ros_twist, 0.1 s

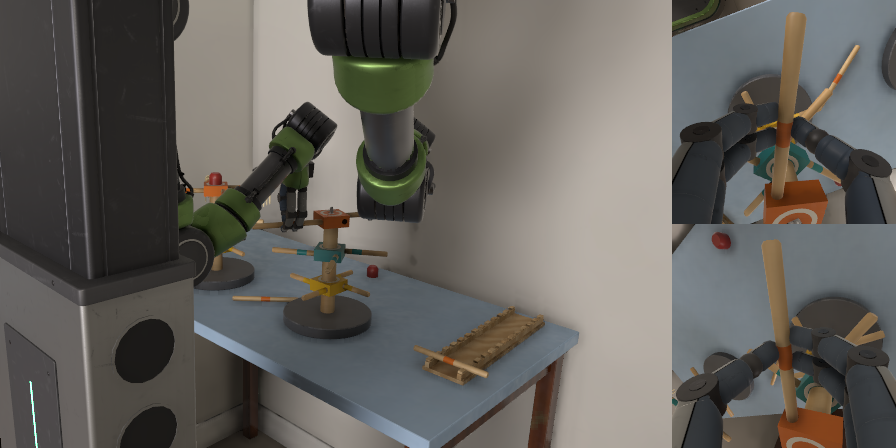R 677 249 245, 14 32 -94, -40 -85 -35, 6, tips 0 -11 144, 12 11 146, -12 12 146. L 466 304 242, 6 16 -99, 40 90 17, 5, tips 0 12 145, 12 -10 146, -12 -10 146. Base. Camera -398 -612 582, 72 65 -26, 68 -73 4

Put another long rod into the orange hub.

right_twist: {linear: {x: -0.021, y: 0.007, z: 0.000}, angular: {x: 0.00, y: 0.00, z: 0.00}}
right_gripper: {position: 0.000}
right_thumb: {thumb_x: 0.000, thumb_y: 0.000, thumb_z: 0.000}
right_index: {index_x: 0.000, index_y: 0.000, index_z: 0.000}
right_middle: {middle_x: 0.000, middle_y: 0.000, middle_z: 0.000}
left_twist: {linear: {x: 0.000, y: 0.000, z: 0.000}, angular: {x: 0.00, y: 0.00, z: 0.00}}
left_gripper: {position: 0.000}
left_thumb: {thumb_x: 0.000, thumb_y: 0.000, thumb_z: 0.000}
left_index: {index_x: 0.000, index_y: 0.000, index_z: 0.000}
left_middle: {middle_x: 0.000, middle_y: 0.000, middle_z: 0.000}
cmd_vel: {linear: {x: 0.000, y: 0.000}, angular: {z: 0.00}}
